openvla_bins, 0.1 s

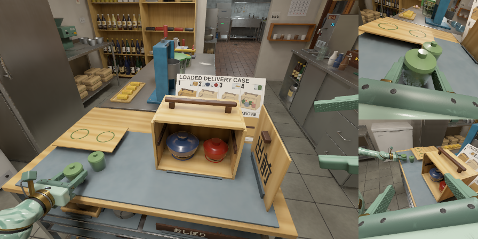R 234 18 279, -78 7 62, 41 -69 60, 110. L -365 187 613, 16 -32 93, 99 9 -14, 56. Base. Head 9 33. Camera 1370, 0 -84 -55

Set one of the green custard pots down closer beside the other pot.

128 128 128 128 128 128 255 128 131 129 129 128 128 107 128 128 128 128 128
